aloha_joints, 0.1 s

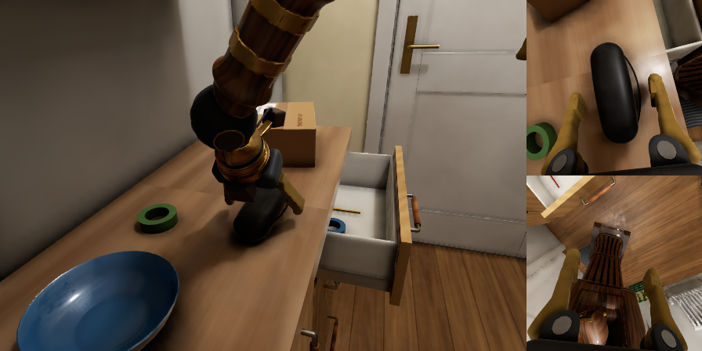R joints 131 11 74 101 128 78 -100, 365 13 409, 0 0 -100, 0 -100 0, 100. L joints 138 46 -19 87 31 -39 -116, 474 495 213, 41 -39 -83, -70 -72 -1, 100. Torso joints 427. Camera 60 688 486, 81 -38 -45, -45 -89 -4
[2.405, 0.798, -0.334, 1.520, 0.536, -0.683, -2.023, 1.00, 2.285, 0.194, 1.289, 1.771, 2.232, 1.355, -1.741, 1.00, 0.427]

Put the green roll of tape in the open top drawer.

[2.480, 0.760, -0.415, 1.491, 0.526, -0.755, -1.938, 1.00, 2.285, 0.194, 1.289, 1.770, 2.232, 1.355, -1.742, 1.00, 0.427]
